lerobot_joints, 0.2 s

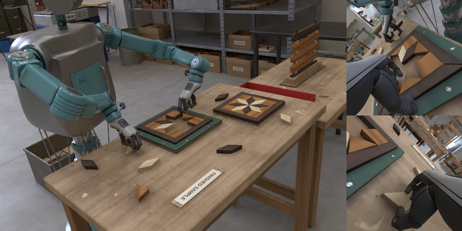R joints 82 22 -121 124 -151 94 -47, 365 -98 9, 0 0 -100, 96 -28 0, 22, tips 16 20 106, 17 70 107, 6 44 72. L joints 63 41 -66 74 103 -77 -80, 485 209 47, -1 0 -100, 23 97 0, 29, tips 16 -16 107, 16 -77 108, 6 -44 66. Torso joints 339. Base. Camera 1086 -1003 687, -44 78 -43, 89 44 -12
{"right_j1.pos": 82.0, "right_j2.pos": 21.5, "right_j3.pos": -120.7, "right_j4.pos": 124.1, "right_j5.pos": -150.8, "right_j6.pos": 94.5, "right_j7.pos": -47.5, "right_grip.pos": 23, "right_thumb_x.pos": 16.2, "right_thumb_y.pos": 20.1, "right_thumb_z.pos": 106.0, "right_index_x.pos": 17.1, "right_index_y.pos": 69.9, "right_index_z.pos": 106.9, "right_middle_x.pos": 6.4, "right_middle_y.pos": 43.8, "right_middle_z.pos": 72.4, "left_j1.pos": 63.3, "left_j2.pos": 40.8, "left_j3.pos": -65.5, "left_j4.pos": 74.0, "left_j5.pos": 102.9, "left_j6.pos": -77.1, "left_j7.pos": -79.8, "left_grip.pos": 30, "left_thumb_x.pos": 16.4, "left_thumb_y.pos": -16.4, "left_thumb_z.pos": 107.3, "left_index_x.pos": 16.0, "left_index_y.pos": -77.0, "left_index_z.pos": 108.0, "left_middle_x.pos": 6.3, "left_middle_y.pos": -43.5, "left_middle_z.pos": 66.5, "t1.pos": 339.0, "forward.pos": 0.0, "left.pos": 0.0, "turn_left.pos": 0.0}

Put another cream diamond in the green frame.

{"right_j1.pos": 82.0, "right_j2.pos": 21.6, "right_j3.pos": -120.6, "right_j4.pos": 124.2, "right_j5.pos": -150.8, "right_j6.pos": 94.5, "right_j7.pos": -47.5, "right_grip.pos": 22, "right_thumb_x.pos": 16.2, "right_thumb_y.pos": 20.6, "right_thumb_z.pos": 107.0, "right_index_x.pos": 17.1, "right_index_y.pos": 68.9, "right_index_z.pos": 106.9, "right_middle_x.pos": 6.4, "right_middle_y.pos": 43.8, "right_middle_z.pos": 73.4, "left_j1.pos": 60.8, "left_j2.pos": 48.2, "left_j3.pos": -62.5, "left_j4.pos": 77.4, "left_j5.pos": 102.9, "left_j6.pos": -69.8, "left_j7.pos": -70.4, "left_grip.pos": 32, "left_thumb_x.pos": 16.1, "left_thumb_y.pos": -15.9, "left_thumb_z.pos": 106.7, "left_index_x.pos": 15.8, "left_index_y.pos": -78.6, "left_index_z.pos": 107.2, "left_middle_x.pos": 6.3, "left_middle_y.pos": -43.5, "left_middle_z.pos": 72.5, "t1.pos": 338.5, "forward.pos": 0.0, "left.pos": 0.0, "turn_left.pos": 0.0}
